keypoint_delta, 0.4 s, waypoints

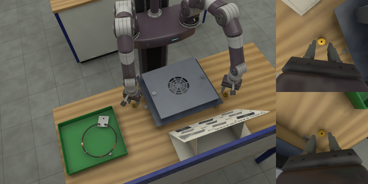R -112 1225 655, 0 100 1, -95 -1 32, 40. L 433 1226 707, 0 100 0, -92 0 38, 40. Base. Camera 1277, -6 86 51, 100 7 0

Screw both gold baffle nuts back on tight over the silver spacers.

R501536499 L501536499 B500500500
